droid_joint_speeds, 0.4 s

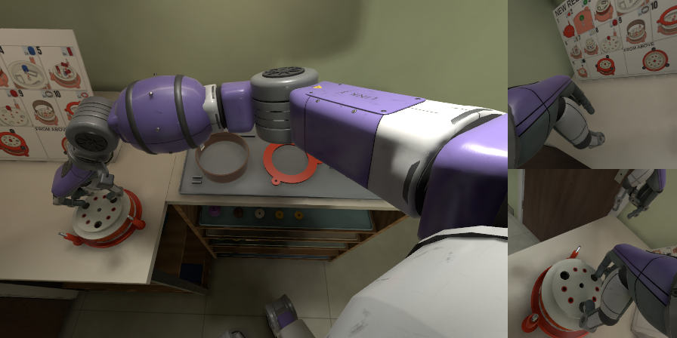R joints 84 6 -83 75 69 -50 -9, 469 163 52, -3 0 -100, 26 97 -1, 27, tips 16 17 107, 16 76 107, 7 43 73, -10 40 65. L joints 100 76 -94 108 50 -51 58, 510 365 132, 0 0 -100, -98 -18 0, 22, tips 15 -21 124, 15 -72 125, 6 -43 74, -10 -40 66. Torso joints 461. Base. Head -29 60. Camera 131 -33 532, 44 -25 -86, -49 -87 0

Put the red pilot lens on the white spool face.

[0.13, 0.04, 0.00, 0.14, 0.06, -0.09, 0.12, 0.72, 0.000, 0.000, 0.000, 0.000, 0.000, 0.000, -0.001, 0.000, 0.003, 0.000, 0.000, 0.000, -0.01, -0.01, -0.01, -0.01, -0.01, 0.01, 0.01, 0.78, 0.000, 0.000, 0.000, 0.000, 0.000, 0.000, 0.000, 0.000, 0.000, 0.000, 0.000, 0.000, 0.003, 0.000, 0.000, 0.000, 0.00, 0.00]
